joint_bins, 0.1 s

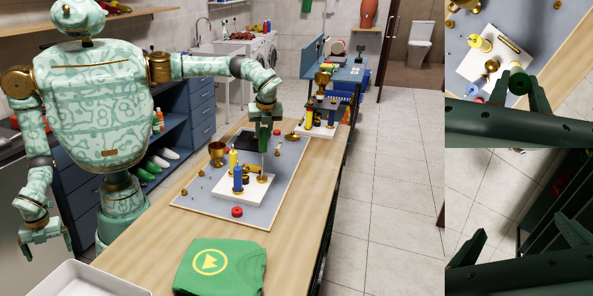R joints 6 2 -3 100 48 -127 49, 374 -235 806, 0 0 -100, 0 100 0, 110. L joints 83 78 -77 89 141 -142 48, 367 535 1098, -28 10 -95, 31 95 1, 29. Torso joints 414. Base. Camera 1295 78 1581, -84 27 -46, 32 95 -3

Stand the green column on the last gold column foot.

128 128 128 128 128 128 128 255 126 128 128 128 126 130 126 42 128 128 128 128
